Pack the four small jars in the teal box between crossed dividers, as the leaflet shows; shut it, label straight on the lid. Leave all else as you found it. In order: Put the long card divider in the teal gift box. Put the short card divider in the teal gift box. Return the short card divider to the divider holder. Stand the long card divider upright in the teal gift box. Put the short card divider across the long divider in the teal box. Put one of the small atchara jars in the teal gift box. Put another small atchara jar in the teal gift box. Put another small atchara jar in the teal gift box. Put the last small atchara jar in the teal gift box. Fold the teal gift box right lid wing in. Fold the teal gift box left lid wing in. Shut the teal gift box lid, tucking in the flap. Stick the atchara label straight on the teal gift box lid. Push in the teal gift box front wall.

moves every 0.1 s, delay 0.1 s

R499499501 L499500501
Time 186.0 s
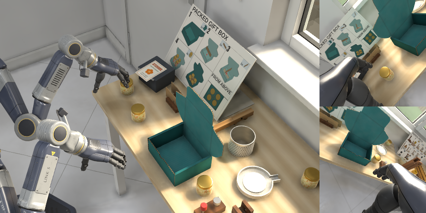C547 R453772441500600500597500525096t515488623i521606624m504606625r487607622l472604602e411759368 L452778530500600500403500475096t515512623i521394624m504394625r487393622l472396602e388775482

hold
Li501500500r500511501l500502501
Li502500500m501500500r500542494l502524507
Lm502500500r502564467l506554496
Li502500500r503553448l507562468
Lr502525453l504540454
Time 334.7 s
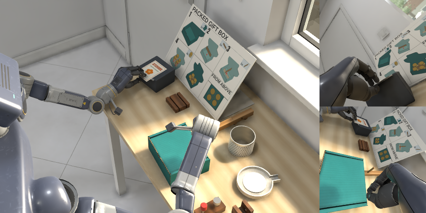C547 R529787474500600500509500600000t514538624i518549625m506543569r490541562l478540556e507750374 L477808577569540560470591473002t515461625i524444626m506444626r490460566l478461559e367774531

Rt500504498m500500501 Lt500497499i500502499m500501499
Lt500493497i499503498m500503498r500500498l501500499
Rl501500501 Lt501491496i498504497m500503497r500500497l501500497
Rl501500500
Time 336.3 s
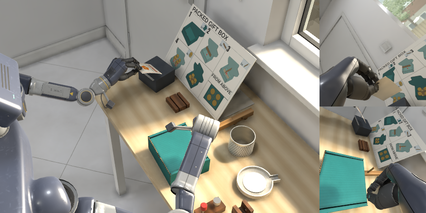C547 R529787474500600500509500600000t514538624i518549625m506543568r490541561l479540555e507750374 L475784560571541557468591474000t515458624i524447625m506447625r490459557l478459552e354767531

L513500449501506500500e514511499
Ri500502500 L514500449500506500500r500498499e516513498
Ri500502500 L513500449500505500500e518515497
Ri500502500 L513499449500505499500e521516496
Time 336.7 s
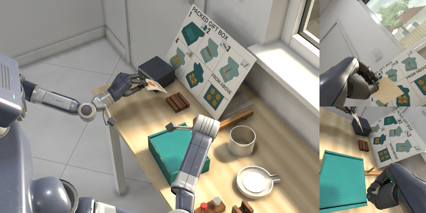C547 R529787474500600500509500600000t514538624i518549625m506543568r490541561l479540555e507750374 L482784537575541551466591477000t515458624i524447625m506446625r490457556l478459551e359772529

Ri500502500 L513499449500505499500e522516496
Ri500502500 L513500449500506500500
Ri500502500 L513500449500506500500
Ri500502500 L513499450500505500500
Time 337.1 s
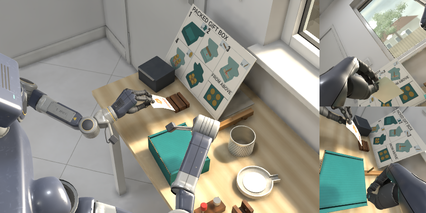C547 R529787473500600500509500600000t514538624i518549625m506543568r490541561l479540555e507750374 L488784515579541545465591480000t515458624i524447625m506446625r490457556l478459551e369780527

Ri500502500 L513500450500505500500
Ri500502500 L515503450500504500500
Ri500502500 L518505451500503500500e534521478
Ri500502500 L520506452e536520474
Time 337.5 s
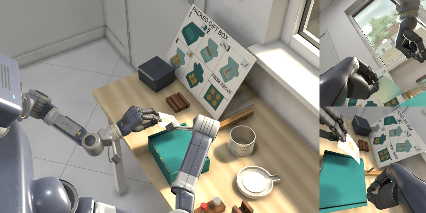C547 R529787473500600500509500600000t514538624i518549625m506543568r490541561l479540555e507750374 L496785490582541540463591482000t515458624i524447625m506446625r490457556l478459551e385791518

Ri500502500 L519507456500501499500
Rt500503499i500502500 L511506473
Ri500502500 L503502491
Ri500502500
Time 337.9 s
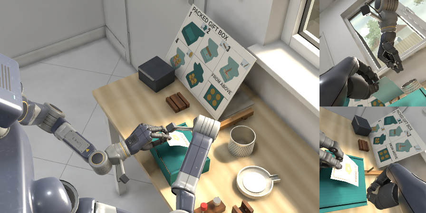C547 R529787473500600500509500600000t514538624i518549625m506543568r490541561l479540555e507750374 L502788478583540539464591483000t515458624i524447625m506446625r490457556l478459551e394796510

Ri500502500
Ri500502500
Ri500502500
Ri500502500 L501501500
Ri500502500 L505504502
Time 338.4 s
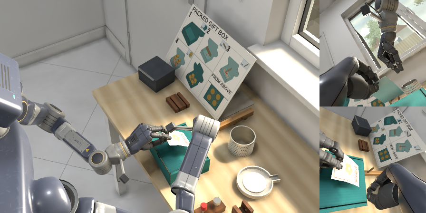C547 R529787473500600500509500600000t514538624i519549625m506543568r490541561l479540555e507750374 L502788478583540539464591483000t515458624i524447625m506446625r490457556l478459551e394796510

Ri500502500 L508506504500499500500
Ri500502500 L508506504
Ri500502500 L506508502
Ri500502500 L502510500
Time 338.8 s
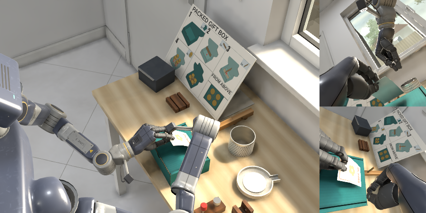C547 R529787473500600500509500600000t514538624i519549625m506543568r490541561l479540555e507750374 L505790480582540540464591482000t515458624i524447625m506446625r490457556l478459551e396796509

Ri500502500 L498512499
Ri500502500 L495513499
Ri500502500 L493514498
Ri500502500 L493514497
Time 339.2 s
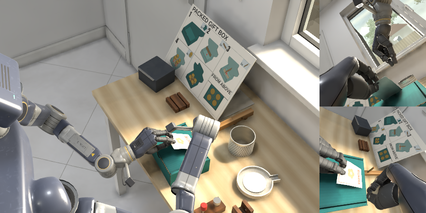C547 R529787473500600500509500600000t514538624i519549625m506543568r490541561l479540555e507750374 L505795480582540540464591482000t515458624i524447625m506446625r490457556l478459551e395797508

Rt500504499i500502500 L493514497
Ri500502500 L494514498500499500500
Ri500502500 L496511498
Ri500502500 L497505498
